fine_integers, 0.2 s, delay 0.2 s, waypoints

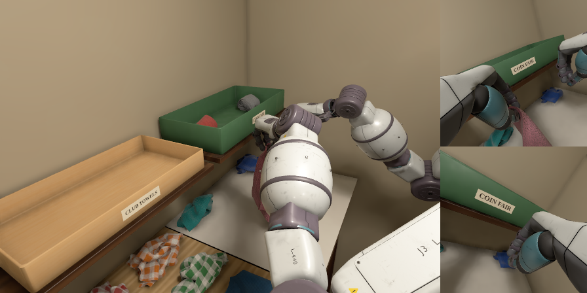R 615 -185 1104, 41 -3 -91, 87 -28 40, 0, tips 21 51 153, 30 67 154, 6 66 154. L 613 10 1124, 28 -37 -89, -88 28 -39, 0, tips 22 -49 152, 30 -68 154, 6 -67 153. Base. Camera 200 774 1518, 57 -71 -41, -79 -61 -5
61478,-18501,110422,22682,16912,4569,0,2062,5110,15274,2995,6653,15425,567,6597,15406,61308,1045,112439,-17269,24944,-7410,0,2231,-4857,15220,3024,-6772,15423,605,-6657,15278,0,0,0

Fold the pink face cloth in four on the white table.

59682,-18465,108852,23308,17618,5674,495,2164,4555,15272,2995,7005,15434,567,6958,15417,61436,1624,113653,-17465,24434,-6096,0,2290,-5718,14927,2971,-6007,15136,607,-6679,15225,84,-42,0
